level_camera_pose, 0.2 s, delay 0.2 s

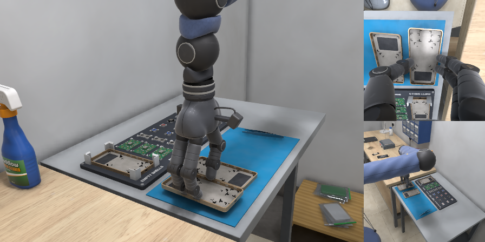R 26 359 590, 1 100 0, -59 0 -80, 52, tips 0 -36 177, 15 38 178, -15 38 178. Base. Camera 407, -1 36 93, 100 4 0
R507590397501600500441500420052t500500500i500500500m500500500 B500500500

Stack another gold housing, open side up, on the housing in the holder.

R494583406501600500442500419037t500505498i500497499m500497499
